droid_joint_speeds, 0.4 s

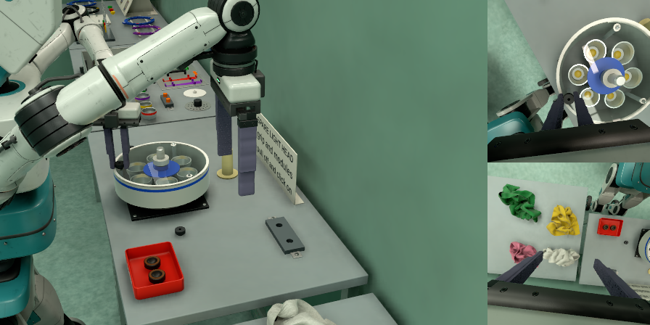R joints 145 43 -126 57 -61 115 -172, 462 -423 403, 0 0 -100, 0 100 0, 128. L joints 118 52 -110 137 -76 80 155, 303 183 121, 0 0 -100, 96 -27 0, 25. Torso joints 363. Camera 246 -1251 866, 24 85 -47, 96 -27 0

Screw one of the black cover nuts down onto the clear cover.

[0.00, 0.00, 0.00, 0.00, 0.00, 0.00, 0.00, 0.00, -0.08, 0.01, 0.09, 0.00, -0.01, 0.06, -1.61, 0.88, -0.001]
